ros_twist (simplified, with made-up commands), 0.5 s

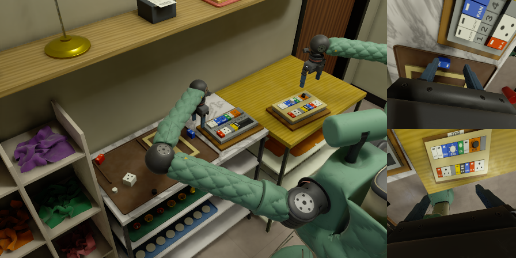R 539 -348 1104, 0 0 -100, 0 -100 0, 110. L 769 190 940, 0 0 -100, -100 -5 0, 59. Base. Camera -345 1019 2130, 61 -43 -67, -58 -81 0

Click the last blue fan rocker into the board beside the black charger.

right_twist: {linear: {x: 0.000, y: 0.000, z: 0.000}, angular: {x: 0.00, y: 0.00, z: 0.00}}
right_gripper: {position: 0.110}
left_twist: {linear: {x: 0.031, y: 0.056, z: -0.049}, angular: {x: 0.00, y: 0.00, z: 0.01}}
left_gripper: {position: 0.059}
cmd_vel: {linear: {x: 0.000, y: 0.000}, angular: {z: 0.000}}
